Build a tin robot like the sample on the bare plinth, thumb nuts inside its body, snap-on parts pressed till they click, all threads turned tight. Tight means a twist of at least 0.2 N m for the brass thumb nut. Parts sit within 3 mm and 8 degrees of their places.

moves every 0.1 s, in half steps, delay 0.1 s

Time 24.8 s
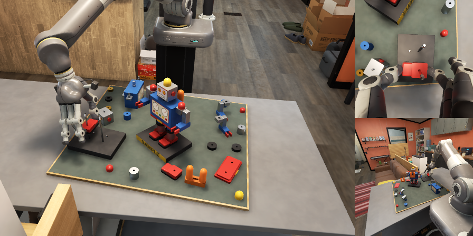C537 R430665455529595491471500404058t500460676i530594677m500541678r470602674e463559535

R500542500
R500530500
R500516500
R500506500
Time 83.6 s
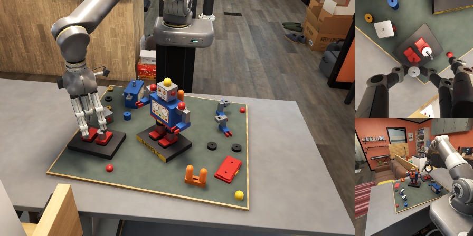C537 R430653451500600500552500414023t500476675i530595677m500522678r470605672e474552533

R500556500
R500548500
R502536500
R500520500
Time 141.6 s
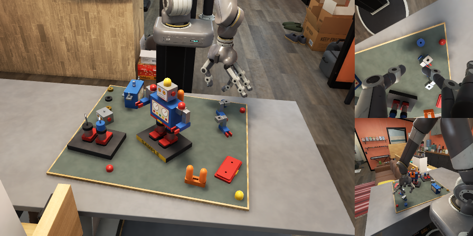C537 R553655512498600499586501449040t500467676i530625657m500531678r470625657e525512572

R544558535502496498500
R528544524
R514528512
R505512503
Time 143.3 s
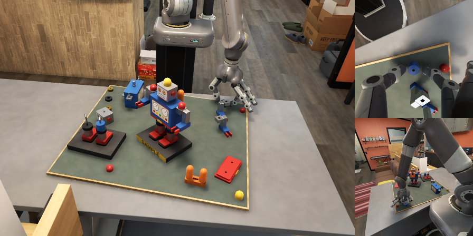C537 R563678520500600500588500453040t500467676i530625657m500531678r470625657e536522560

R500504500
R500502500
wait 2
Rt500503500m500497500
Rt500504500m500496500
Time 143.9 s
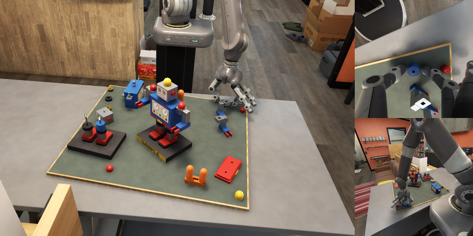C537 R563679520500600499588500453040t500467676i530625657m500531678r470625657e537523559

hold
Rt500504500m500496500
Rt500504500m500496500
Rt500504500m500496500
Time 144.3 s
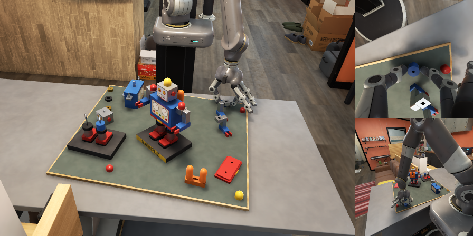C537 R563679520500600499588500453031t500471675i530625657m500526678r470625657e537523559

Rt500504500m500496500
Rt500504500m500496500
Rt500499500m500501500
Rt500503499i500498502m500494498r500498502
Rt500508497i500493506m500486495r500493506
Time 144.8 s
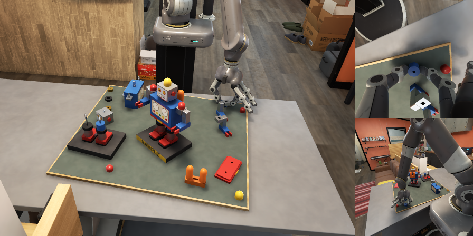C537 R563679520500600499588500453026t500474676i530625657m500524678r470625657e537523559

Rt500512496m500481493
Ri500492506m500483494r500492506
Rt500512496i500492506r500492506
Ri500492506r500492506
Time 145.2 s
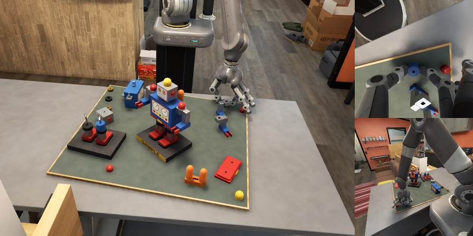C537 R563679520500600499588500453022t500475675i530617663m500521677r470617663e537523559

Ri500492505m500483494r500492505
R500498500i500492505r500492505
R498486500i500492505r500492505
R496472501i500492505r500492505
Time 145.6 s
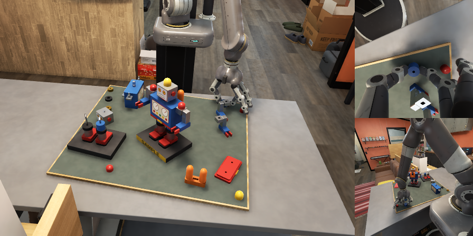C537 R563679520500600500588500453022t500476675i530607670m500521677r470607670e537523559

R486454500500502500500i500492505r500492505
R471440497
R446436493502504500500
R421440491502506500500
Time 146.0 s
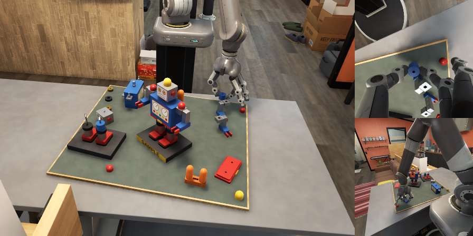C537 R559668520500600499588499452022t500476675i530599675m500521677r470599675e531517565

R403450488502508500500
R394456487500508502500
R390460486500508502500
R388460486500508502500
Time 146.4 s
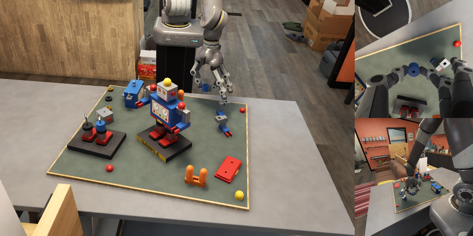C537 R537657517500600499585499447022t500476675i530598675m500521677r470598676e519510574

R389460488502508502500
R388458486500508502500
R388458486500508502500
R388460486500508502500
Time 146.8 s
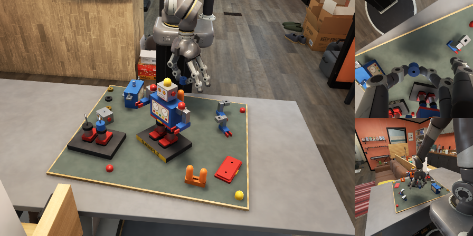C537 R512648514500600499581499442022t500476675i530598675m500521677r470598676e510507582

R388460484500508502500
R390460486502508502500
R390458486500508502500
R388458486500508502500
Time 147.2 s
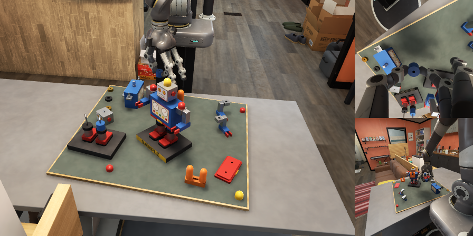C537 R488638511501600500578499437022t500476675i530598675m500521677r470598676e505506585

R389460488500508500500
R390462486500508500500
R395466479500508502500
R402472470500510502500
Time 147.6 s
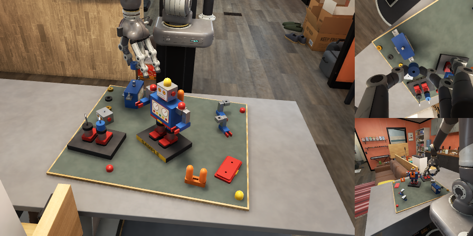C537 R463630508501600499574499432022t500476675i530598675m500521677r470598676e500507584

R419488451500510502500e478524441
R432502430500512502500
R448518409500512502500
R459528399500512502500
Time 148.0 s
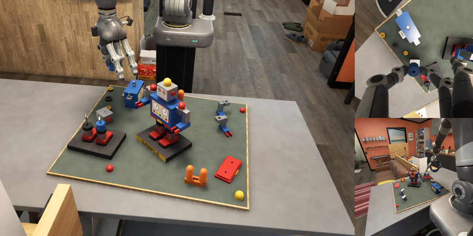C537 R446628496500600500568500426022t500476675i530598675m500521677r470598676e494512572

R462532393498514500500
R463532391498514500500
R463534391498514502500
R466534392496514503500
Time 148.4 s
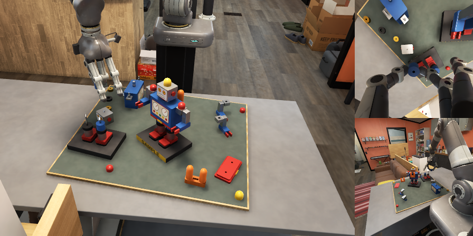C537 R437634472501600501560500420022t500476675i530598675m500521677r470598676e487526551

R470532406496512501500
R475528423498508500500
R483522448498506500500
R491516469496504501500
